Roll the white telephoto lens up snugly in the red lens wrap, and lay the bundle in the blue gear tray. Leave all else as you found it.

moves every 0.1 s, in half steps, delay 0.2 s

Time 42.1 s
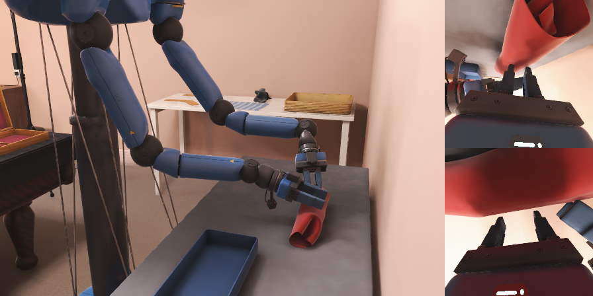C517 R571617506589529466536500593063e439588527 L571623527500569428599491491022e499574604

R475482498496488524500
R487496505482470529500
R494504510473460533500
R497506511472458536500
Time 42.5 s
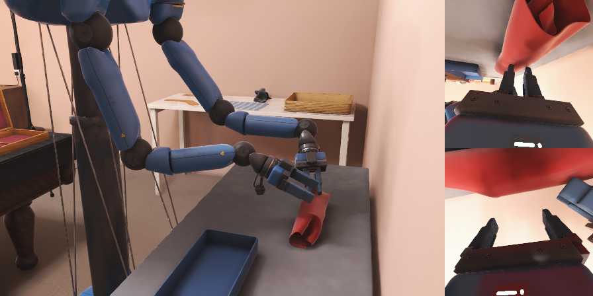C517 R565612506586542470532503595094e435589526 L571623527500569428599491491022e499574604

R497508511472456536500
R495510512472456536500
R495512512472456536500
R497514511472456536500
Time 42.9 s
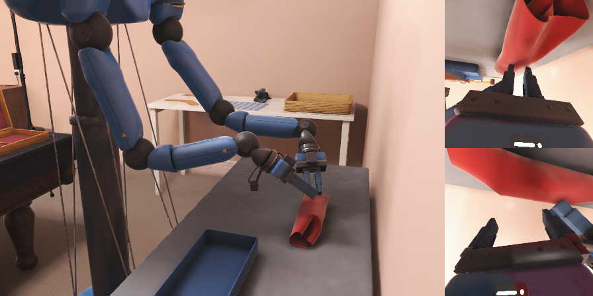C517 R563613508579559486498526596094e438588525 L571623527500569428599491491022e499574604

R497514511472458536500
R497514511472458536500
R494514510472456536500
R494512508472456536500
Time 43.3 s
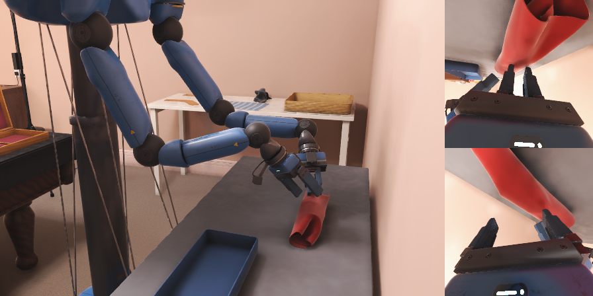C517 R562616511561579495454540579094e450583523 L571623527500569428599491491022e499574604

R496512507472458536500
R496510507473460533500
R496508507478468528500
R497504503486478518500
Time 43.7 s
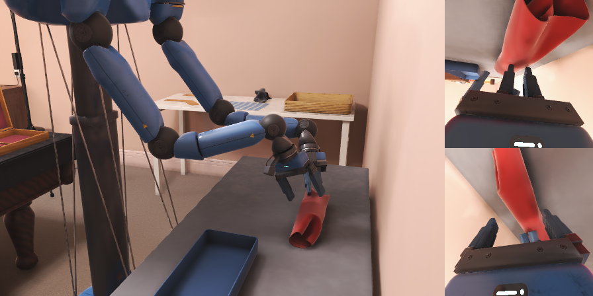C517 R561619513539592494421537550094e461577523 L571623527500569428599491491022e499574604

R499502502492488510500
R500502500
hold
hold
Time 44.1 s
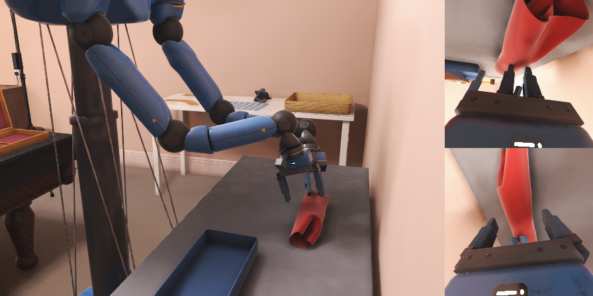C517 R561620514529595490411531534094e464574524 L571623527500569428599491491022e499574604

R502502501
R510514506
R517526510498500500500
R518536508
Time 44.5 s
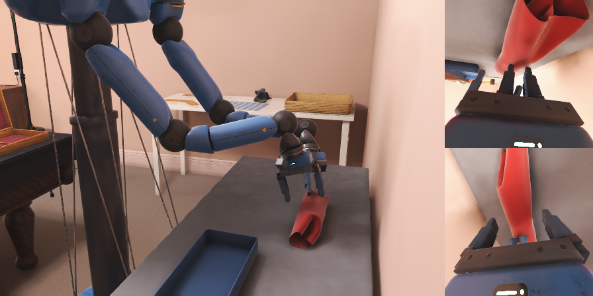C517 R561620514529595490411530534094e465574524 L571623527500569428599491491022e499574604

R519542503
R516544500
R514540499500500498500
R512538497
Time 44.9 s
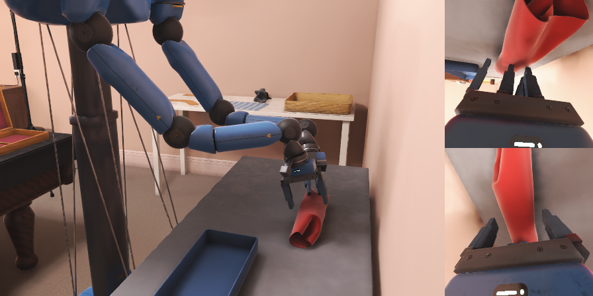C517 R565628515528595489411530534094e468571525 L571623527500569428599491491022e499574604

R511532495
R505518497
hold
hold
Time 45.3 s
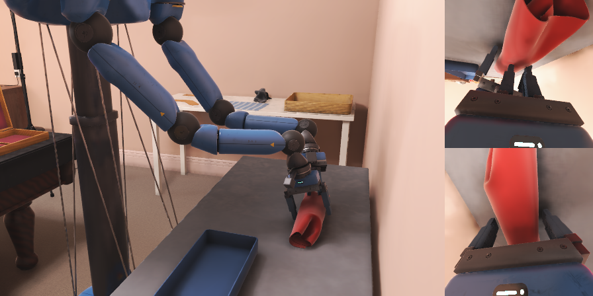C517 R567637515529595489411531534094e472568525 L571623527500569428599491491022e499574604

R500500500500500500460
R502500500500500500460
R502500500500500500460
hold
hold
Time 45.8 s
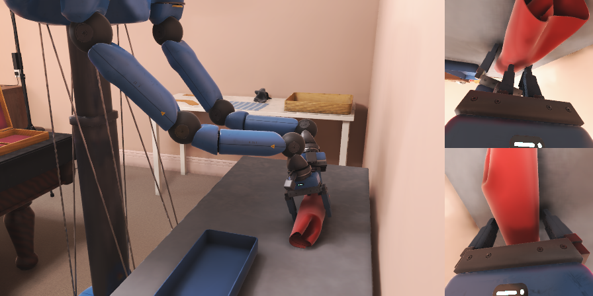C517 R568637515529595489411531534094e472568525 L571623527500569428599491491022e499574604

R500500500500500500460
R500500500500500500490
R500500500500500500490
R500500500500500500490 L501502504
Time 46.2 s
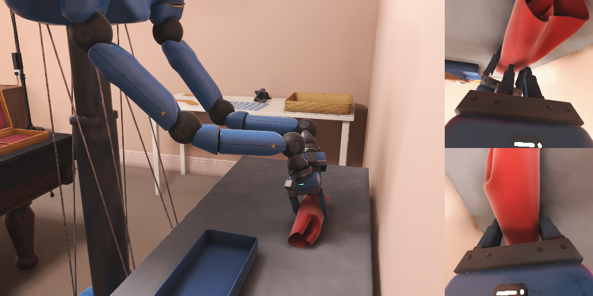C517 R568637515529595489411531534070e472568525 L571623527500569428599491491022e499574604

L505490519502500500500
L509474537
L509464562
L502464582502500500500
L495468590
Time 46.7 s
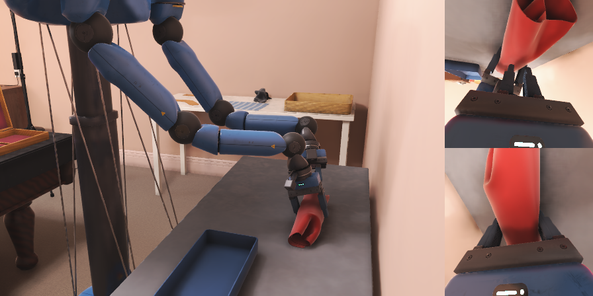C517 R568637515529595489411531534070e472568525 L572620531500570429599490491022e499574606

L493474586500500500500
L493480572
L496486550
L496494526
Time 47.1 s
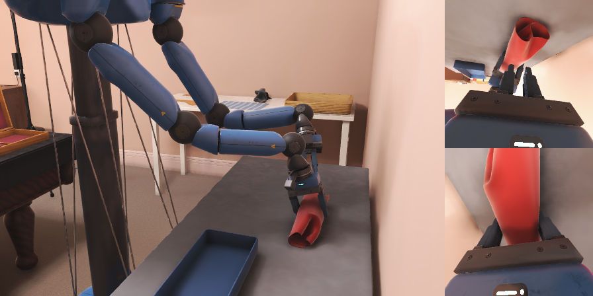C517 R568637515529595489411531534070e472568525 L572613551501570429599490491022e494580616

hold
hold
hold
R500476500
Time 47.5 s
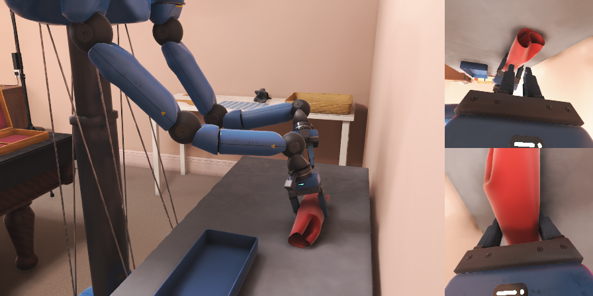C517 R568637515529595489411531534070e472568525 L571611556501570429599490491022e494580617

R497448497
R490428486 L500498500
R472418472
R455424453500500498500
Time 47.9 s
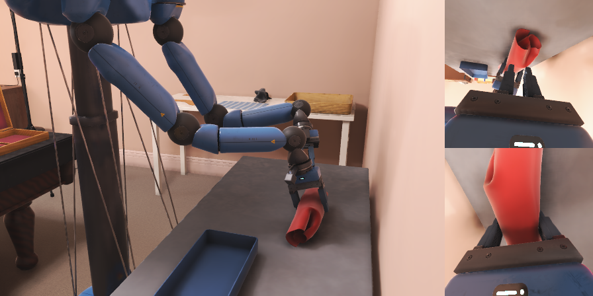C517 R567628513529595489411531534070e470570524 L572612556500570429599490491022e494580617

R444438440499500496500
R440448430499500496500 L498498500
R439454429499500496500
R437466427
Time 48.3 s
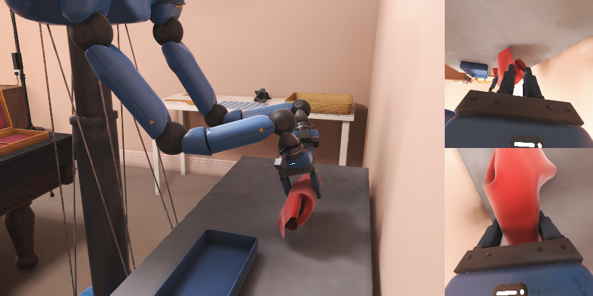C517 R557616503530595488412533534070e463575521 L571611556500570429599490491022e494580617

R432480426
R432490424
R431498422
R431502422
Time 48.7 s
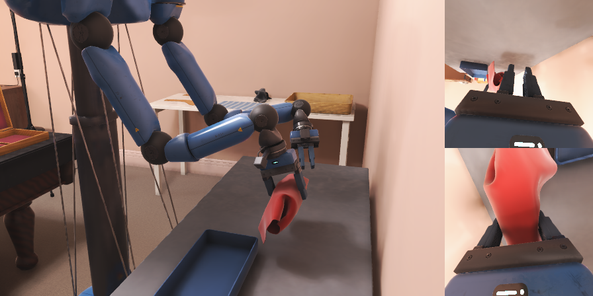C517 R541611485532594488412534534070e450582514 L571611556500570429599490491022e494580617

R430502425
R430500425
R432500424
R432502424
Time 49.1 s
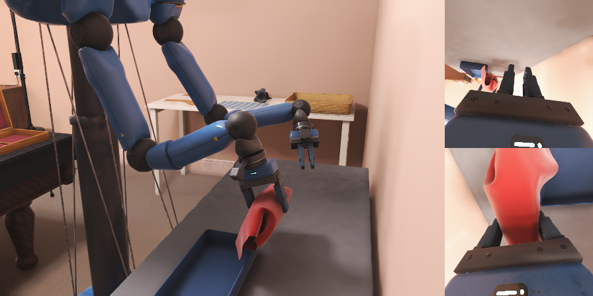C517 R526612468532594488412534534070e441585510 L571611556500570429599490491022e494580617

R432500424
R430500425
R430500425
R432500426
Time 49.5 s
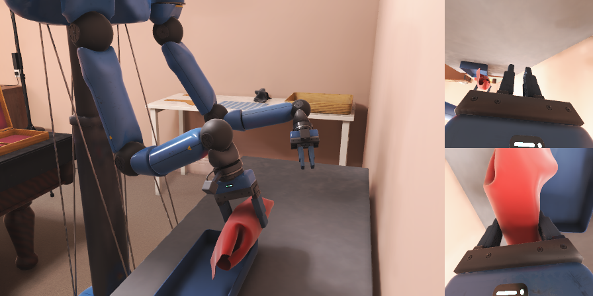C517 R511613451532594488412534534070e435586506 L571611556501570429599490491022e494580617

R440500430
R454498448
R470498468
R486496487
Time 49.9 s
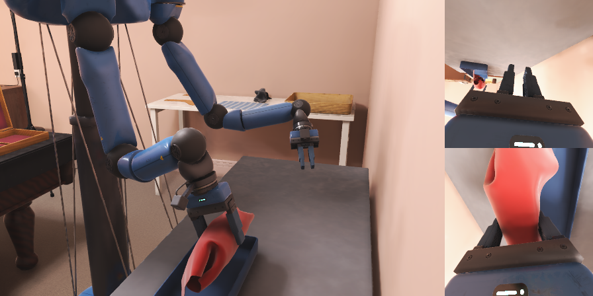C517 R498614436532594489412534534070e431586501 L571611556501570429599490491022e494580617

hold
hold
R499496502
hold
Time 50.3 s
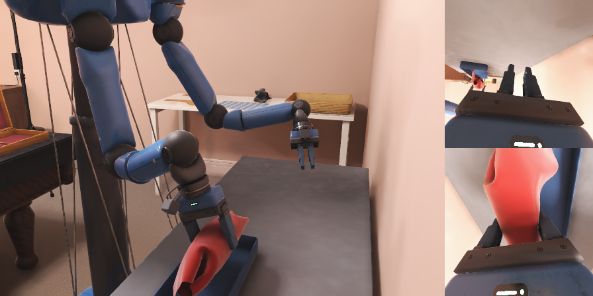C517 R496614434532594488412534534070e431586501 L571611556501570429599490491022e494580617

hold
R499494502
hold
R499494502
hold
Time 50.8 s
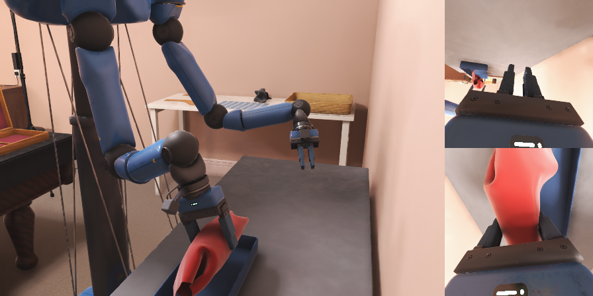C517 R496614434532594488412534534070e431586501 L571611556501571429599490491022e494580617

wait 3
R499516502500498498500
R497538503500496498500
R495552503500496500500
R492550502500496502500
